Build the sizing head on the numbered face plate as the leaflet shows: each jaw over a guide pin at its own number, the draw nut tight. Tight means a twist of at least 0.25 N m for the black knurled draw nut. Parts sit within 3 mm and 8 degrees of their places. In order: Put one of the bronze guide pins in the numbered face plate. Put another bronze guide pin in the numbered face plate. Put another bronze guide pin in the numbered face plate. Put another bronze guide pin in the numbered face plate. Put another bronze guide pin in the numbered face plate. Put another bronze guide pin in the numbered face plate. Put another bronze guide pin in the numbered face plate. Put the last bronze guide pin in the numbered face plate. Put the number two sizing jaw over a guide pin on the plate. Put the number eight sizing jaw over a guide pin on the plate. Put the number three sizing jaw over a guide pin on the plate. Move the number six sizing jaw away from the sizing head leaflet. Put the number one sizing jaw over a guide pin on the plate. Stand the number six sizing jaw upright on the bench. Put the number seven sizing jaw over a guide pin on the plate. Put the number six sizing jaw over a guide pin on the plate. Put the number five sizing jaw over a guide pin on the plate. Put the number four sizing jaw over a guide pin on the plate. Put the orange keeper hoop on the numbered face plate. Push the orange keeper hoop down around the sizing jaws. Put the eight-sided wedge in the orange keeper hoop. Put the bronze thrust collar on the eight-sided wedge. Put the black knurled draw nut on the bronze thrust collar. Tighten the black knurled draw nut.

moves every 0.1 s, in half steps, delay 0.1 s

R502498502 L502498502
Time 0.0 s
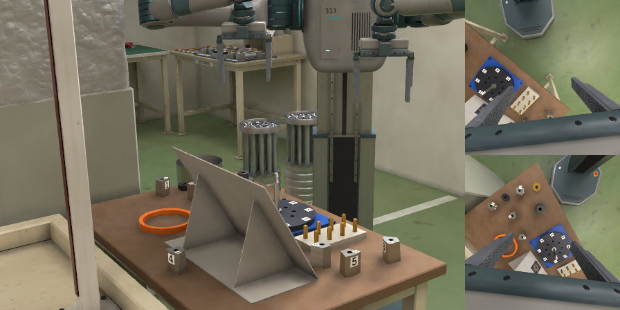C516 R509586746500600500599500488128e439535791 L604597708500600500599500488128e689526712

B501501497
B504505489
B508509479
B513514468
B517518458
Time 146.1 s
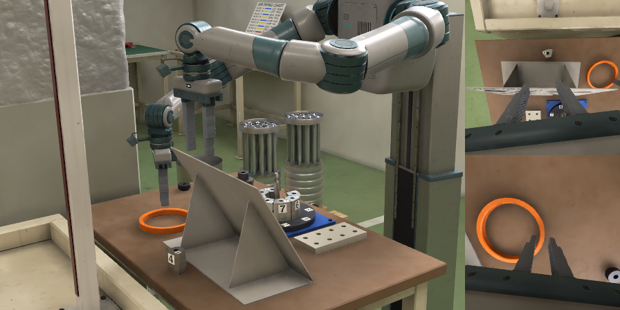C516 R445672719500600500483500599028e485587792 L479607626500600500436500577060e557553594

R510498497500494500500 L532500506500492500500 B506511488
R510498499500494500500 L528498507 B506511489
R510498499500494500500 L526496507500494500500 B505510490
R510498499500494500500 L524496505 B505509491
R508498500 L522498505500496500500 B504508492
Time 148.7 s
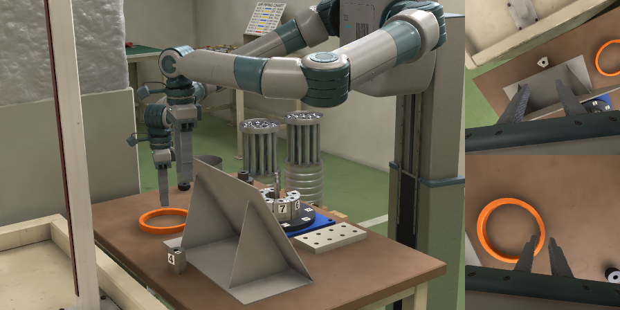C516 R445672719500600500482500598028e487587791 L468624621500600500483500599060e547560590

L476568493498552502500
L478568495500552500500
L478570495500550500500
L478572495500550500500
L478572495500550502500
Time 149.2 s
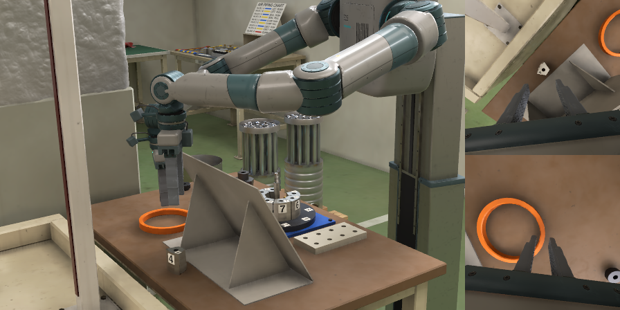C516 R445672719500600500482500598028e487587791 L463638620501600500520499598060e544565594

L480574495498552502500
L482576497500552502500
L488576499500552502500
L500574506500550500500
L511572513498550502500
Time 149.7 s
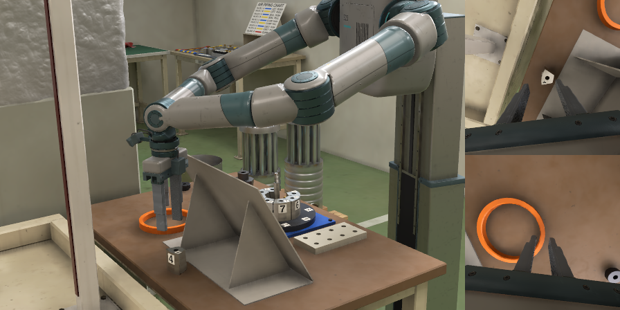C516 R445672719500600500482500598028e487587791 L459653619501600501550499586060e541572600

L517560517498542502500
L521548517500534502500
L517528513500522500500
hold
hold
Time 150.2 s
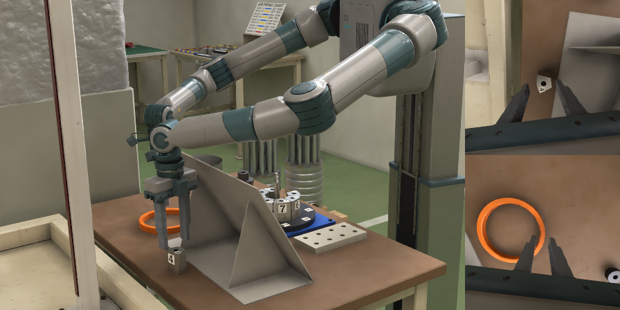C516 R445672719500600500482500598028e487587791 L462664622500600500571500570060e542576601

hold
hold
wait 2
L502516502500502502500
L504536502
L504550504
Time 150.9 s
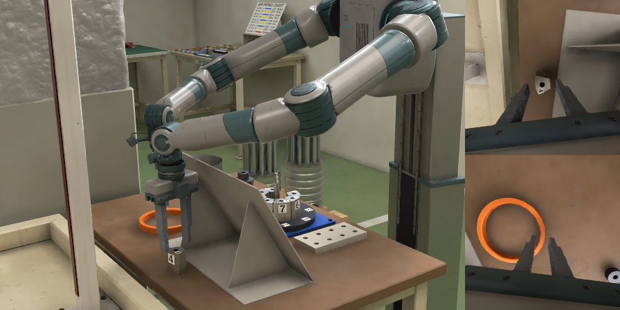C516 R445672719501600500482500598028e487587791 L462666622500600500572500569060e543578601

L502550502
L502534502
hold
hold
L502500500500500500460
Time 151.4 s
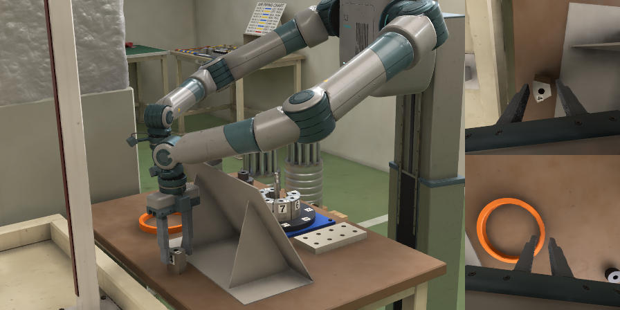C516 R445672719501600500482500598028e487587791 L462673623500600500572500569060e542581604

L502498500500500500460
L502498500500500500460
L502498502500500500490
L502492500500500500490
L496468498500502500490
L490436495500508500500
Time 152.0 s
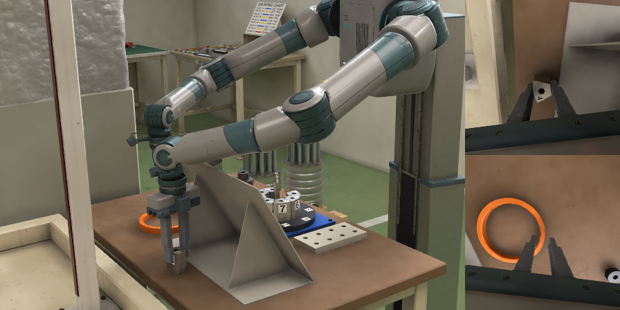C516 R445672719501600500482500598028e487587791 L462672622500600500573500569038e542581604

L474396491500518502500
L465370490500528500500
L462354494500538500500
L466350500500542500500
L480348507500542500500
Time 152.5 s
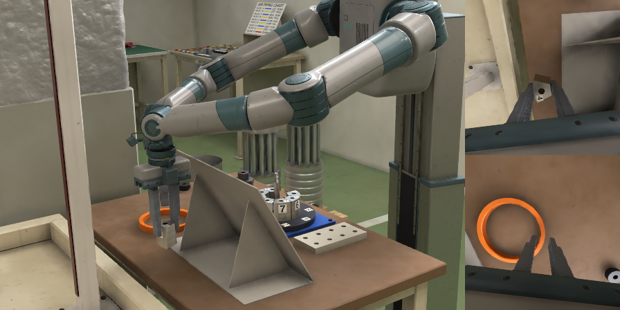C516 R445672719501600500482500598028e487587791 L455646621500600500586500551038e538568602

L495348514500540500500
L511350521500538500500
L526352529500536500500
R504496502 L540356538500534500500
L550362545500532500500
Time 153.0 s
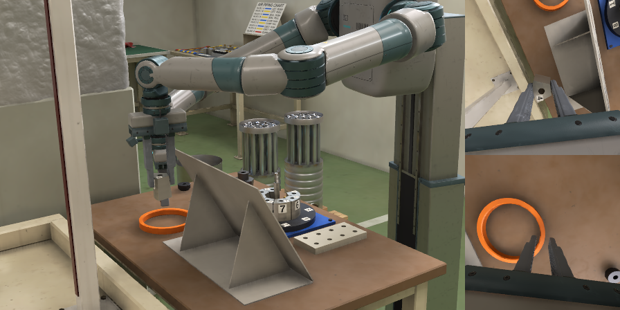C516 R445672719501600500482500598028e487587791 L457620625500600500596500529038e538553597

L561370553500534500500
L571380560500534500500
L578392566500538500500
L580408570500540498500
L578438570500544498500
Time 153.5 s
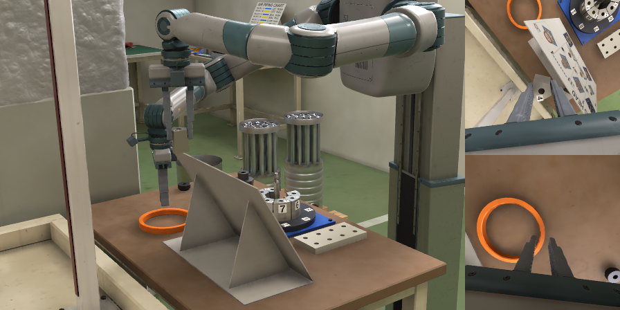C516 R445672719501600500482500598028e487587791 L470596637499600500600501504038e542542592

L574468572500548498500
L570500572500550498500
L566522571500550500500
L564538569502550498500
L562546569502552498500
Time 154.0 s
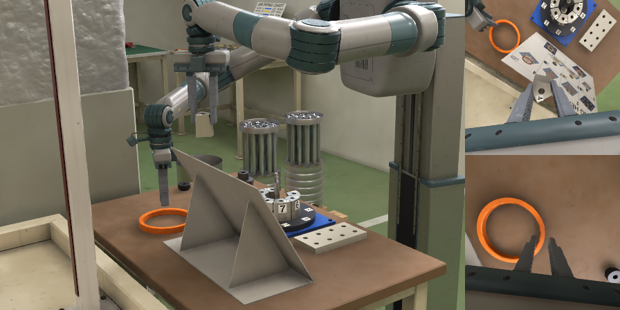C516 R445672719501600500482500598028e487587791 L484596651499600499595500470038e543543591

L562544571502552498500
L562538573500552500500
L566532573500552500500
L566528573500552500500
L566526573500552500500
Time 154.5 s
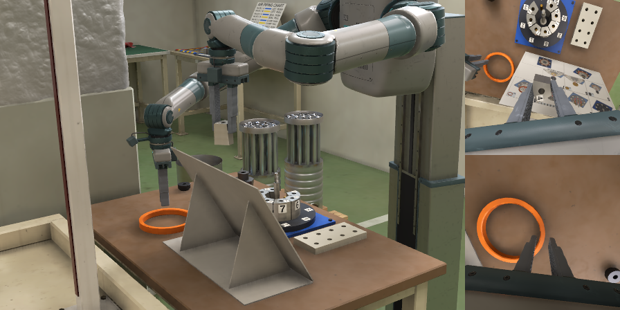C516 R445672719501600500482500598028e487587791 L496605665499600500578500437038e541548594

L564528573500552500500
L562530571500552500500
L560532569500552498500
L560534569500552498500
L558536569500552498500
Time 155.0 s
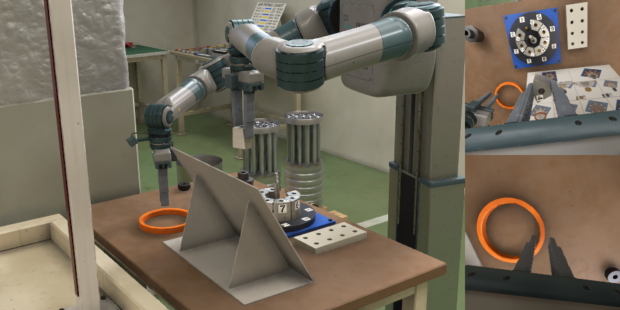C516 R445672719501600500482500598028e487587791 L508612679500600499549500413038e536553600

L558534571500552500500
L558534571502552500500
L558532571502552500500
L558528571500552500500
L556524571500552500500
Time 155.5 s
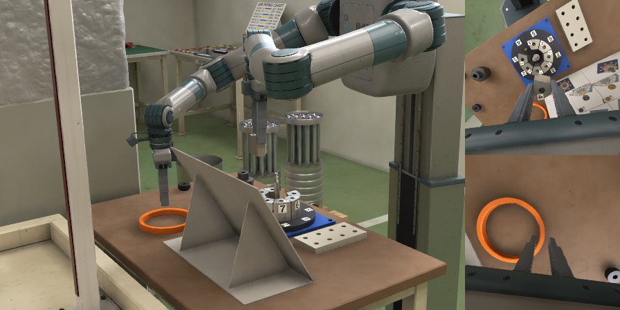C516 R445672719501600500482500598028e487587791 L520620695499600500511500401037e530559611

L554526569500552500500
L553532563500552500500
L551540557500550500500
L549556549500550498500
L544572540500552498500
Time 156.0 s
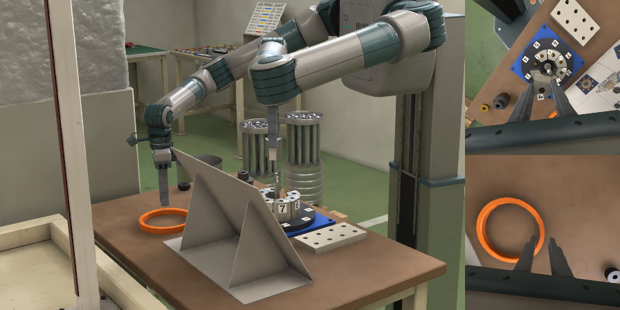C516 R445672719501600500482500598028e487587791 L530630708500600499474499403037e525565623

L539590526500552500500
L533600512502550500500
L524594499502542500500
L517578489500534500500
L511548487500522500500
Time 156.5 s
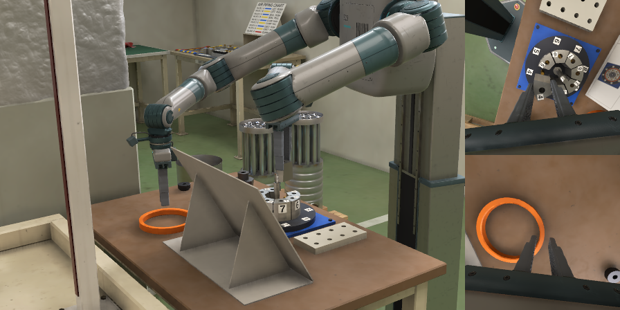C516 R445672719501600500482500598028e487587791 L535648710500600500447500415037e527576626

L506522492
hold
L504498500
hold
hold
hold
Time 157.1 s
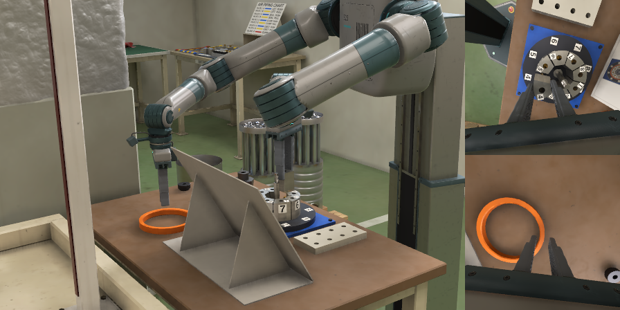C516 R445672719501600500482500598028e487587791 L535651709500600500443500418037e528578625

L506492500500502502500
L506492498502502502500
L506496498
L504504498
L504510500
L502512500
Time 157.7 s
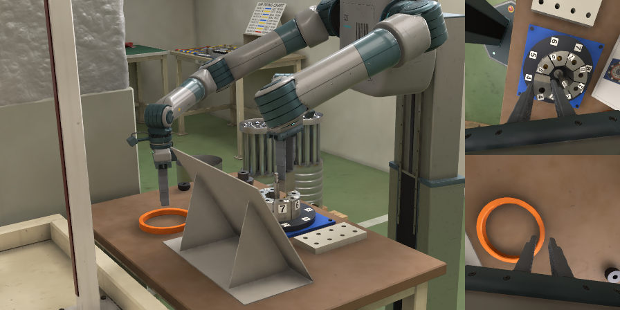C516 R445672719501600500482500598028e487587791 L536652709499600501442500418037e528578624

L502508500
hold
hold
hold
L504508500
L504520500
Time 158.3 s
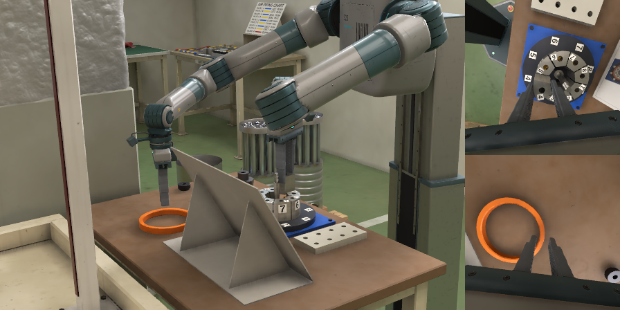C516 R445672719501600500482500598028e487587791 L536653709499600501442500418037e529579624

L504526500
L502524498
hold
hold
hold
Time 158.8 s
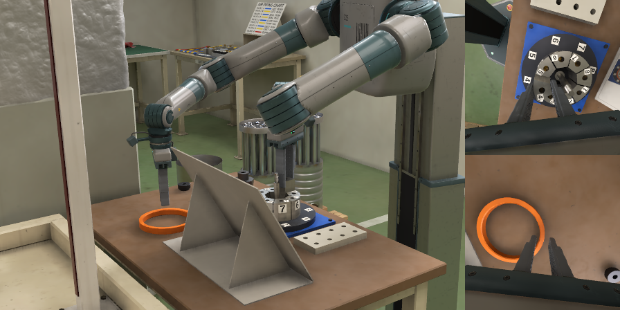C516 R445672719500600500482500598028e487587791 L536657709499600501442500418037e530581624

hold
L502502500
L502498500
L504496498
L504496496
L506496496
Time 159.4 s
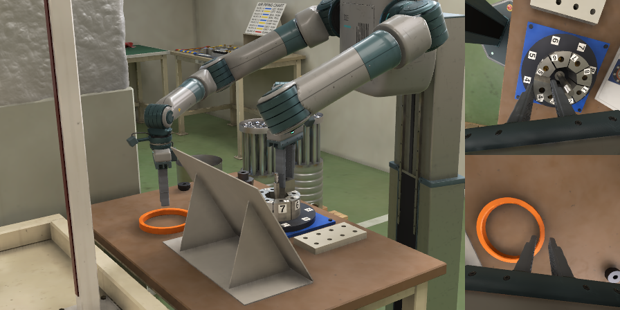C516 R445672719501600500482500598028e487587791 L536657708499600501442500418037e530581624

L508496498
L508498502
L506498506
L502498508
L498498506
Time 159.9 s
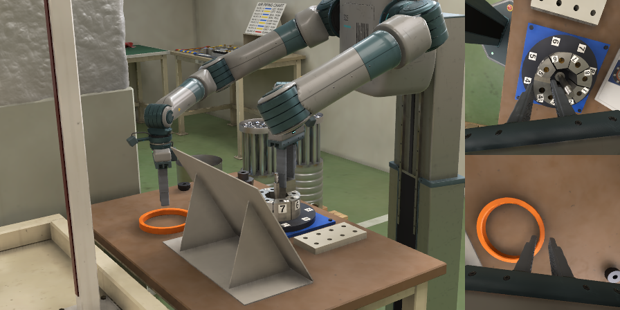C516 R445672719501600500482500598028e487587791 L536657709499600501442500418037e530582625

L496498504
L494498500
L494498496
L498498492
L501498490
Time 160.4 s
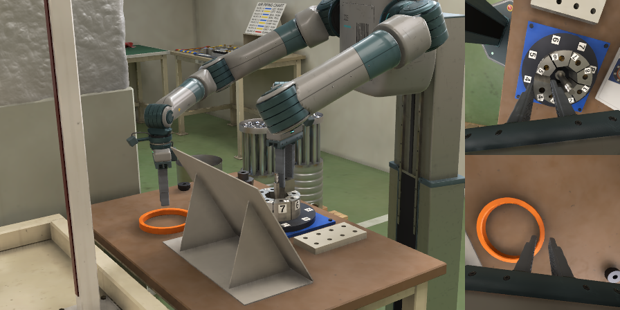C516 R445672719501600500482500598028e487587791 L535657709500600501442500418037e530581625

L507498490
L512498493
L514496499
L506498504
L502502506
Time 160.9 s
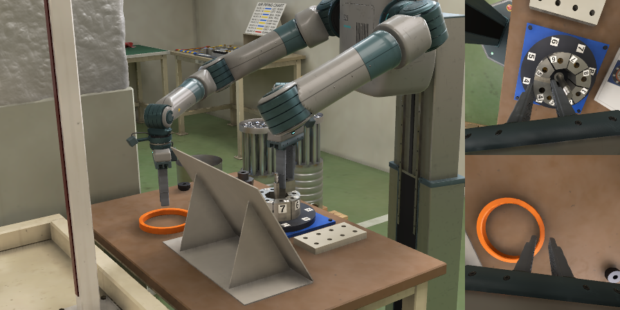C516 R445672719501600500482500598028e487587791 L536657708499600501443500418037e530582624

L498502504
hold
hold
hold
R502512496 L502514500
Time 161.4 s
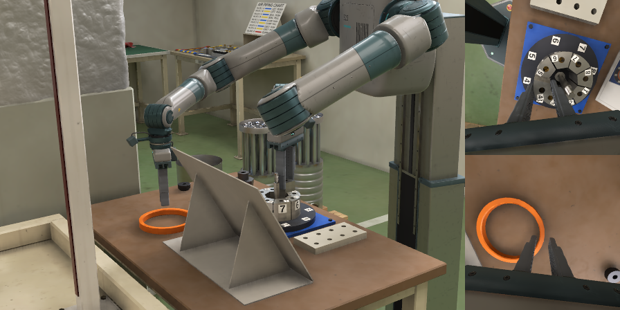C516 R445672719501600500482500598028e487587791 L536658708499600501443500418037e530582624

R500526494500500502500 L502530500
R500536494 L502540500
R502536496 L502534500
R502526500 L504522500
hold
